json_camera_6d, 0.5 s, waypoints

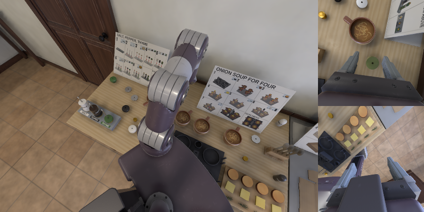R 435 404 363, 1 51 86, 57 70 -42, 94. L 67 -80 881, -38 29 88, 43 -78 45, 68. Base. Head 55 60. Camera 1690, 0 -50 -87
{"right": {"position": [0.435, 0.404, 0.363], "rotation": [0.820, -0.497, 0.285, 0.573, 0.704, -0.420], "gripper": 0.094}, "left": {"position": [0.067, -0.080, 0.881], "rotation": [-0.819, -0.546, -0.176, 0.427, -0.785, 0.449], "gripper": 0.068}, "base": [0.000, 0.000, 0.000], "head": [0.961, 1.047]}

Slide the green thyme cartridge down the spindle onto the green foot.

{"right": {"position": [0.435, 0.404, 0.363], "rotation": [0.819, -0.496, 0.288, 0.573, 0.710, -0.410], "gripper": 0.094}, "left": {"position": [0.089, -0.075, 0.885], "rotation": [-0.809, -0.567, -0.156, 0.458, -0.773, 0.439], "gripper": 0.068}, "base": [0.000, 0.000, -0.001], "head": [0.959, 1.046]}
